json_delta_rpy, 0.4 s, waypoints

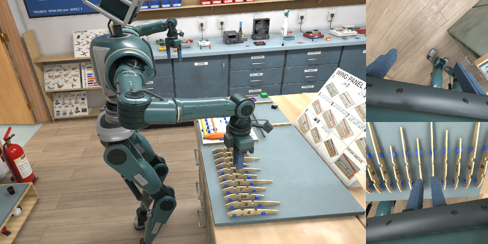R 349 -528 97, 0 0 -100, -1 -100 0, 16. L 333 445 193, 0 1 -100, 40 -92 -1, 110. Base. Camera 60 -1142 637, 16 86 -49, 97 -22 -6

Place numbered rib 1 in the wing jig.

{"right": {"position": {"x": -0.1, "y": -16.0, "z": -28.4}, "rotation": {"roll": 0.0, "pitch": 0.1, "yaw": -9.6}}, "left": {"position": {"x": -0.1, "y": 0.0, "z": 0.0}}, "base": {"forward": 0.0, "left": -0.1, "turn_left": 0.0}}
